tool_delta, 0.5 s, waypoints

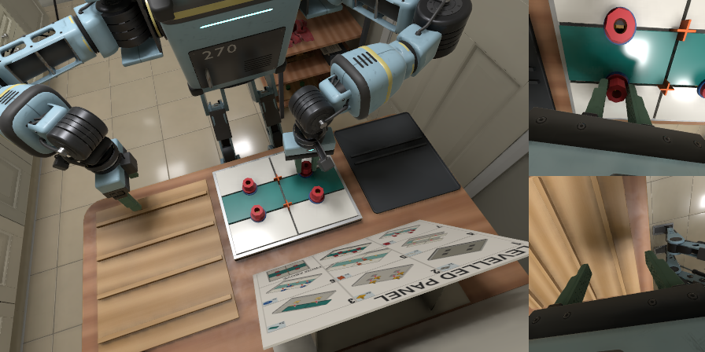R -351 595 320, 1 100 -1, -30 1 95, 81. L 59 649 399, 0 100 -1, -99 0 -11, 28. Base. Camera 701, -6 86 50, 100 7 0

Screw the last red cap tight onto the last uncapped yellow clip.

R500500500 L499500500500500501515 B500500500
